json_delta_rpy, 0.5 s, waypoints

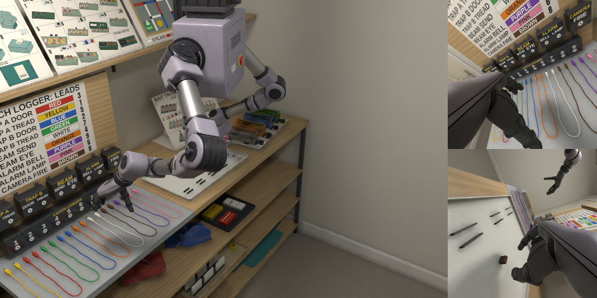R 183 -204 56, 56 5 -83, 17 97 17, 22, tips 14 20 124, 23 72 125, 5 43 74, -11 40 66, -27 38 59. L 246 377 204, 0 0 -100, -100 0 0, 96, tips 15 12 123, 26 -105 124, 5 -106 125, -16 -106 122, -40 -102 103. Base. Camera -461 1365 1060, 26 -83 -49, -96 -29 -2

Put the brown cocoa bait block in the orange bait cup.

{"right": {"position": {"x": 1.0, "y": 0.6, "z": -31.3}, "rotation": {"roll": 0.2, "pitch": 0.1, "yaw": -0.7}, "grip": 0.07, "thumb": {"thumb_x": 1.2, "thumb_y": 7.1, "thumb_z": 0.0}, "index": {"index_x": -0.5, "index_y": -7.2, "index_z": 0.1}, "middle": {"middle_x": 0.0, "middle_y": -0.2, "middle_z": -0.5}, "ring": {"ring_x": -0.2, "ring_y": 0.1, "ring_z": -0.5}, "little": {"little_x": 0.0, "little_y": 0.0, "little_z": 0.1}}, "left": {"position": {"x": 0.0, "y": 0.1, "z": 0.0}}}
